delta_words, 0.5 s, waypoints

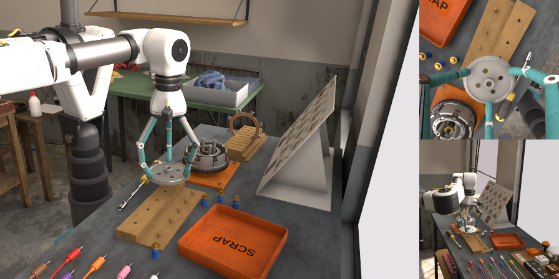R -85 393 719, 0 100 1, -91 0 42, 85, tips 0 -48 199, 43 24 199, -43 25 199. Base. Camera 482, 2 40 92, 100 -4 0

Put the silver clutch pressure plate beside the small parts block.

R left 11 down 29 near 18 tipaway 0 close 14t500516498i476486496m524486496 B500500500
